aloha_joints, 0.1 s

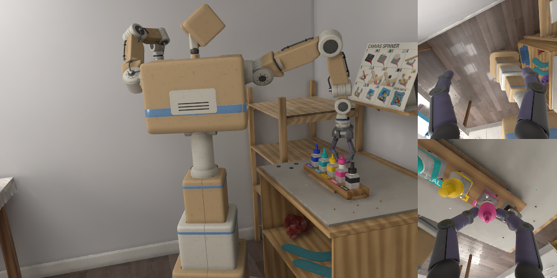R joints 31 119 -106 111 -17 5 -149, 3 -607 145, 0 0 -100, -64 -76 0, 28, tips 0 -23 145, 0 22 146. L joints 138 13 -142 71 -72 55 -135, 454 280 450, 0 0 -100, 0 -100 0, 126, tips 0 75 146, 0 -74 147. Torso joints 627. Base. Camera -1634 -292 679, 96 15 -24, 14 -99 -8
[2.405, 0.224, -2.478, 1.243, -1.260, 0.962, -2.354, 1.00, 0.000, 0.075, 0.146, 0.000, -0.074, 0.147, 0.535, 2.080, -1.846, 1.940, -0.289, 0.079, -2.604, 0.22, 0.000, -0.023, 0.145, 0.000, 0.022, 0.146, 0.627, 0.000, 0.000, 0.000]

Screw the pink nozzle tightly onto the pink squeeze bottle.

[2.405, 0.224, -2.478, 1.243, -1.260, 0.962, -2.354, 1.00, 0.000, 0.075, 0.146, 0.000, -0.074, 0.147, 0.537, 2.073, -1.853, 1.941, -0.284, 0.072, -2.603, 0.11, 0.000, -0.009, 0.141, 0.000, 0.002, 0.139, 0.627, 0.000, 0.000, 0.000]
